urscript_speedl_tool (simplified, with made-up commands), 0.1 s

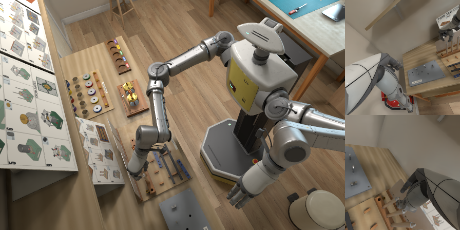R -225 1007 299, 0 100 0, -58 0 -81, 13, tips 15 30 134, 17 71 135, 7 47 80, -11 44 71. L 176 776 177, 0 100 0, 77 0 64, 104, tips 9 10 133, 25 -112 135, 6 -113 136, -11 -113 131. Base. Camera 2061, -7 85 52, 100 8 0

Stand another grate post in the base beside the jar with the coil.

right: speedl(in_tool([0.001, -0.003, 0.079, 0.00, 0.00, 0.00]), a=5)
right: rq_move(223)
right: set_thumb([0.000, 0.000, 0.000])
right: set_index([0.000, 0.000, 0.000])
right: set_middle([0.000, 0.000, 0.000])
right: set_ring([0.000, 0.000, 0.000])
left: speedl(in_tool([0.000, 0.000, 0.000, 0.00, 0.00, 0.00]), a=5)
left: rq_move(0)
left: set_thumb([0.000, 0.000, 0.000])
left: set_index([0.000, 0.000, 0.000])
left: set_middle([0.000, 0.000, 0.000])
left: set_ring([0.000, 0.000, 0.000])
set_base([0.000, 0.000, 0.00])
